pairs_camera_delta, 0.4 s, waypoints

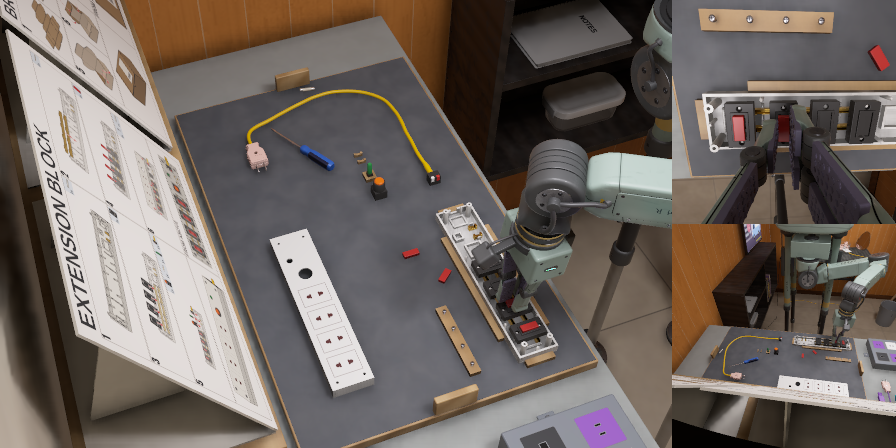R 246 97 1299, -3 61 79, -35 -75 56, 9. Base. Camera 1124, -2 -65 -76

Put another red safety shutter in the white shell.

position x=+1 y=+3 z=+4 rotation rx=+0.7 ry=-0.8 rz=+0.8 grip=-3 | base forward=+0 left=+0 turn_left=+0.0
